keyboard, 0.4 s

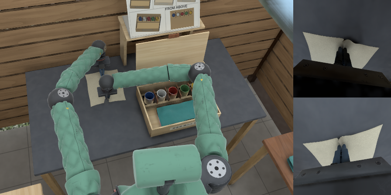R -142 1434 949, -5 98 20, -97 0 -26, 2. L -189 1434 1126, 5 98 -20, 97 0 26, 2. Base. Camera 1450, 6 83 55, 100 -7 0

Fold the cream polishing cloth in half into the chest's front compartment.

R> r24 x2 L> r24 s1 x2
